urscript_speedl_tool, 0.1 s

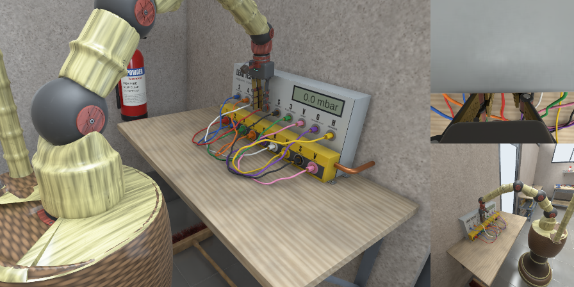R 200 369 1134, 11 99 8, 59 0 -81, 27. Base. Camera 527, 2 43 90, 100 -4 0

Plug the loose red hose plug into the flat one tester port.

speedl(in_tool([0.005, 0.000, -0.049, 0.00, 0.00, 0.00]), a=5)
rq_move(203)
set_base([0.000, 0.000, 0.00])
